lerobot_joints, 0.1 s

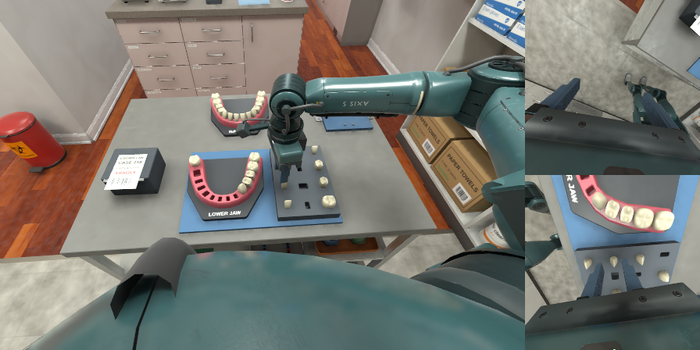R joints 77 47 -91 108 -102 83 -21, 428 -191 959, 0 0 -100, 99 -13 0, 33. L joints -3 109 7 107 110 -88 19, 366 443 1153, 0 0 -100, 0 -100 0, 110. Torso joints 487. Base. Head -20 52. Camera 100 -25 1408, 58 -21 -79, -34 -94 0
{"right_j1.pos": 76.7, "right_j2.pos": 47.2, "right_j3.pos": -91.0, "right_j4.pos": 107.8, "right_j5.pos": -102.0, "right_j6.pos": 82.6, "right_j7.pos": -21.1, "right_grip.pos": 30, "left_j1.pos": -2.8, "left_j2.pos": 109.5, "left_j3.pos": 6.7, "left_j4.pos": 107.3, "left_j5.pos": 109.7, "left_j6.pos": -87.6, "left_j7.pos": 18.6, "left_grip.pos": 100, "t1.pos": 487.0, "forward.pos": 0.0, "left.pos": 0.0, "turn_left.pos": 0.0, "pan.pos": -19.7, "tilt.pos": 51.7}

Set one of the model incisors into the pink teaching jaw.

{"right_j1.pos": 75.0, "right_j2.pos": 48.5, "right_j3.pos": -91.2, "right_j4.pos": 107.5, "right_j5.pos": -103.4, "right_j6.pos": 81.5, "right_j7.pos": -15.9, "right_grip.pos": 30, "left_j1.pos": -2.8, "left_j2.pos": 109.5, "left_j3.pos": 6.7, "left_j4.pos": 107.3, "left_j5.pos": 109.7, "left_j6.pos": -87.6, "left_j7.pos": 18.6, "left_grip.pos": 100, "t1.pos": 487.0, "forward.pos": 0.0, "left.pos": -0.1, "turn_left.pos": 0.0, "pan.pos": -19.7, "tilt.pos": 51.7}
